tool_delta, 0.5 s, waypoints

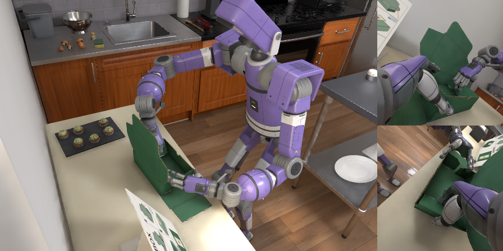R -111 868 973, -18 94 29, 49 34 -80, 42, tips 15 18 125, 21 75 126, 4 76 125, -12 76 122. L 9 857 827, -56 25 79, 82 32 48, 96, tips 15 14 122, 21 -102 125, 6 -106 124, -5 -106 119. Base. Camera 1772, 3 60 80, 100 -5 0

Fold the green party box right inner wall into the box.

R495499514498500500488t500509498i500493499m500497499r500493500 L491504503499501495500t500499500i500498499m498502501r493507503 B500500500
